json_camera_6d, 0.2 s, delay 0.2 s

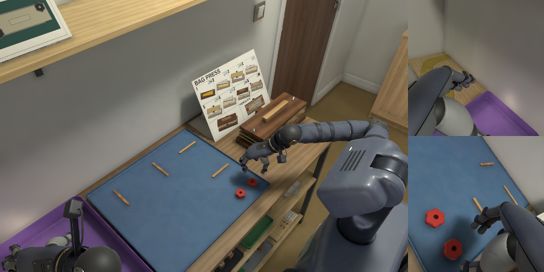R 196 131 1238, 1 74 68, -97 -16 19, 52, tips 15 14 125, 24 80 126, 6 80 126, -10 40 66, -21 39 59. L -330 221 659, -31 0 95, 93 -20 31, 96, tips 15 12 123, 21 -106 124, 4 -106 125, -13 -107 122, -28 -104 102. Camera 1029, -1 -73 -68
{"right": {"position": [0.196, 0.131, 1.238], "rotation": [-0.246, 0.658, -0.712, -0.969, -0.161, 0.186], "gripper": 0.052, "thumb": [0.015, 0.014, 0.125], "index": [0.024, 0.080, 0.126], "middle": [0.006, 0.080, 0.126], "ring": [-0.010, 0.040, 0.066], "little": [-0.021, 0.039, 0.059]}, "left": {"position": [-0.330, 0.221, 0.659], "rotation": [-0.195, -0.979, -0.060, 0.929, -0.204, 0.308], "gripper": 0.096, "thumb": [0.015, 0.012, 0.123], "index": [0.021, -0.106, 0.124], "middle": [0.004, -0.106, 0.125], "ring": [-0.013, -0.107, 0.122], "little": [-0.028, -0.104, 0.102]}}

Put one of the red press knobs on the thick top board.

{"right": {"position": [0.193, 0.139, 1.235], "rotation": [-0.240, 0.664, -0.708, -0.971, -0.159, 0.181], "gripper": 0.052, "thumb": [0.015, 0.013, 0.125], "index": [0.024, 0.080, 0.126], "middle": [0.006, 0.080, 0.126], "ring": [-0.010, 0.040, 0.066], "little": [-0.021, 0.039, 0.059]}, "left": {"position": [-0.330, 0.221, 0.659], "rotation": [-0.194, -0.979, -0.061, 0.929, -0.203, 0.308], "gripper": 0.096, "thumb": [0.015, 0.012, 0.123], "index": [0.021, -0.106, 0.124], "middle": [0.004, -0.106, 0.125], "ring": [-0.013, -0.107, 0.122], "little": [-0.028, -0.104, 0.102]}}
